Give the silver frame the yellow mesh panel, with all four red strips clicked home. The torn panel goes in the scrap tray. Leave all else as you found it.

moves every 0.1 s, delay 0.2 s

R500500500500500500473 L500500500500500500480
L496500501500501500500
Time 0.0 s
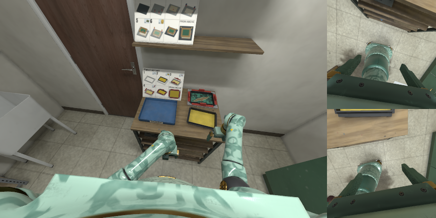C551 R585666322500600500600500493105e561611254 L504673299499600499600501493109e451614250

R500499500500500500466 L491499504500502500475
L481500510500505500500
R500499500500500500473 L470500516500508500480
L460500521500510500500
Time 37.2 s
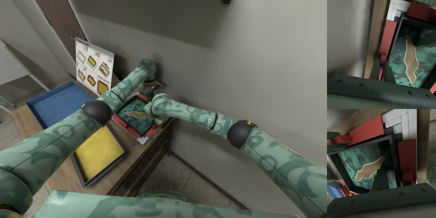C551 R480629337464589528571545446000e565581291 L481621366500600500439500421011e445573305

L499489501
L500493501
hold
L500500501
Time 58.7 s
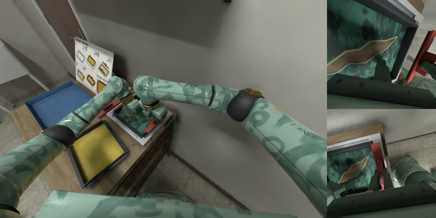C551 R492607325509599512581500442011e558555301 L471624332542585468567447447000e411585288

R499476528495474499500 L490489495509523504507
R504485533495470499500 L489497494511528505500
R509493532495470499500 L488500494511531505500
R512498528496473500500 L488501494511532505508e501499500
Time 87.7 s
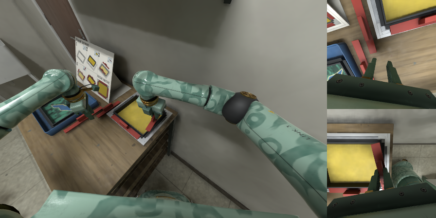C551 R491611326508599511588498453011e556560300 L403615333501600499553499416030e375564266

R504510495501510500500 L471501506500479500500
R502509497501505500500 L482502504500487500500
R501508498 L492505502
R501506499 L498506500501498501500
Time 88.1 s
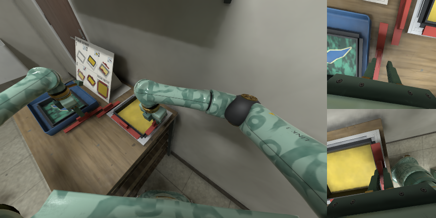C551 R492615323509599512580499440011e558562299 L390616335501600499578499438030e374562265

R501504500500500500500
R500502500
R500501500
L500500500
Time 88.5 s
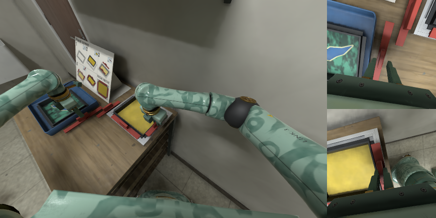C551 R492617323510599512580499440011e558563299 L389618336500600500579500439030e374562265

hold
hold
L501506501
L501513502
L500515501
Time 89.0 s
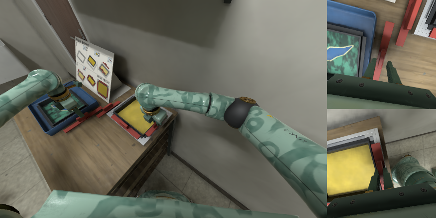C551 R492618323510599512580499440011e558564299 L389619336500600500579500439030e374563265

L500513500500501500500
R500499499 L500509499
L500504499
hold
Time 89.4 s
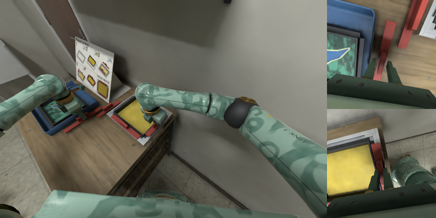C551 R492618323510599512580499440011e558564299 L389625336500600500579500438030e375565265

hold
L500499500500500500470
hold
hold
hold
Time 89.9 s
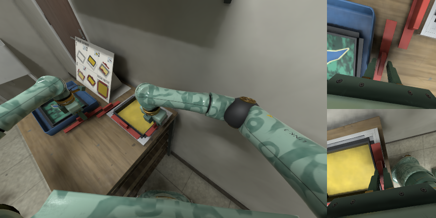C551 R492618323510599512580499440011e558564299 L389625336500600500579500438012e375566266

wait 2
L501493499
L501485499
L502476500
L505472501500502500500
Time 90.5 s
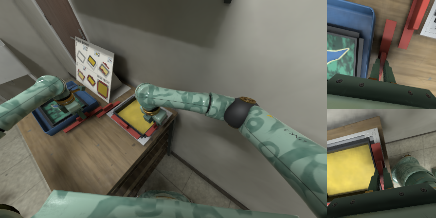C551 R492618323510599512580499440011e558563299 L389623336500600500579500438011e375564265

L514474504500507500500
L525480507500512500500
L538489511500518500500
L546496514500522500500
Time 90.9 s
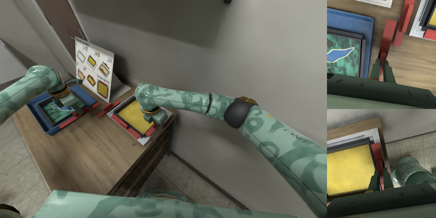C551 R492618323510599512580499440011e558564299 L393613338500600500574500433011e375562269

L551499515500525500500
L552499516500525500500
L552499516500525500500e532514529
L552499515500525500500
